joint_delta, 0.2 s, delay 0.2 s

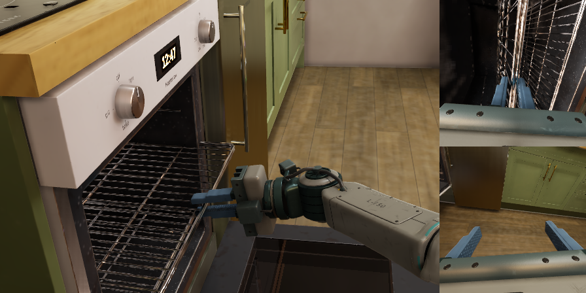R joints 6 54 70 -52 59 -104, 600 -545 664, 69 66 -28, 72 -63 29, 110. L joints -7 35 84 -49 -49 6, 520 672 547, 59 78 -20, -12 -16 -98, 16. Torso joints 512. Camera -178 894 1022, 84 -32 -45, -38 -92 -6

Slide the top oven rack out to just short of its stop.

L402457639473425481484
